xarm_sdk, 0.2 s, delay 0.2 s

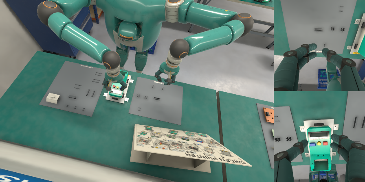R 482 12 105, 0 0 -100, 0 -100 0, 54, tips 0 -36 145, 12 35 146, -12 35 147. L 411 262 168, 0 0 -100, 0 -100 0, 12, tips 0 15 146, 12 -14 147, -12 -14 147. Base. Camera 815 156 761, -46 -3 -89, -21 98 8
right.set_servo_cartesian([482.4, 12.1, 105.3, 179.8, 0.2, 0.0])
right.set_gripper_position(365)
right.move_thumb(0.0, -36.3, 145.3)
right.move_index(11.5, 35.0, 146.4)
right.move_middle(-11.5, 34.9, 146.7)
left.set_servo_cartesian([411.0, 261.6, 168.3, 179.7, 0.2, 0.3])
left.set_gripper_position(80)
left.move_thumb(0.0, 14.9, 145.5)
left.move_index(11.5, -14.1, 146.7)
left.move_middle(-11.5, -14.0, 146.6)
base.move(0.0, 0.0, 0.0)

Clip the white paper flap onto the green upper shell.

right.set_servo_cartesian([498.5, -38.6, 104.7, 179.8, 0.3, -0.1])
right.move_thumb(0.0, -36.0, 145.2)
right.move_index(11.5, 35.6, 146.5)
right.move_middle(-11.5, 35.7, 146.8)
left.set_servo_cartesian([411.0, 261.4, 168.1, 179.7, 0.2, 0.3])
left.set_gripper_position(81)
left.move_thumb(0.0, 14.8, 145.4)
left.move_index(11.5, -14.4, 147.0)
left.move_middle(-11.5, -13.5, 146.7)
base.move(0.0, -0.1, 0.0)
